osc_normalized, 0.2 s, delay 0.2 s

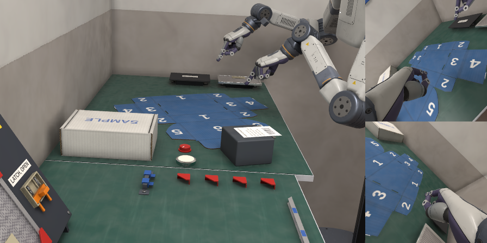R 457 -357 148, 6 3 -100, 97 22 6, 0, tips 32 78 94, 28 107 124, 5 40 64, -10 37 59, -22 37 55. L 367 -28 125, 8 -3 -100, -97 23 -8, 0, tips 33 -78 95, 28 -107 124, 6 -40 64, -10 -38 59, -22 -37 55. Camera 615 1524 520, 2 -94 -33, -100 -3 5

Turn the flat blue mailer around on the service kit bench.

[0.245, 0.022, -0.126, 0.016, -0.044, 0.127, 1.00, 0.000, 0.000, 0.000, 0.000, 0.000, 0.000, 0.000, 0.000, 0.000, 0.000, 0.000, 0.000, 0.000, 0.000, 0.000, -0.019, 0.072, -0.098, -0.012, -0.049, -0.139, 1.00, 0.000, 0.000, 0.000, 0.000, 0.000, 0.000, 0.000, 0.000, 0.000, 0.000, 0.000, 0.000, 0.000, 0.000, 0.000]
